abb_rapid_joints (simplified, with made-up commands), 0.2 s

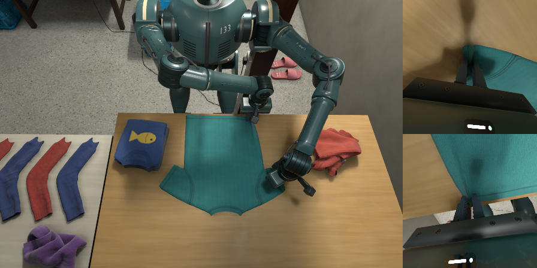R joints 105 -19 -105 79 -72 74 -85, 324 183 14, 0 0 -100, -1 -100 0, 12. L joints 103 30 -118 63 -70 77 -124, 589 251 15, 0 0 -100, 47 -88 0, 13. Torso joints 256. Base. Camera 804 -35 859, -43 2 -90, 1 100 2
T_ROB_R: MoveAbsJ [104.6,-19.4,-104.6,79.2,-72.0,73.9,-85.4], v10, fine, tool0;
T_ROB_R: g_MoveTo 12.5;
T_ROB_L: MoveAbsJ [102.8,30.5,-117.6,63.2,-70.3,76.9,-124.3], v10, fine, tool0;
T_ROB_L: g_MoveTo 12.9;
Set_torso [256.2];
Set_base [0.0,0.0,0.0];

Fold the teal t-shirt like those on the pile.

T_ROB_R: MoveAbsJ [104.3,-18.9,-104.9,79.6,-71.9,73.9,-85.5], v20, fine, tool0;
T_ROB_R: g_MoveTo 9.5;
T_ROB_L: MoveAbsJ [102.3,30.1,-117.6,63.1,-70.4,76.4,-124.1], v20, fine, tool0;
T_ROB_L: g_MoveTo 8.9;
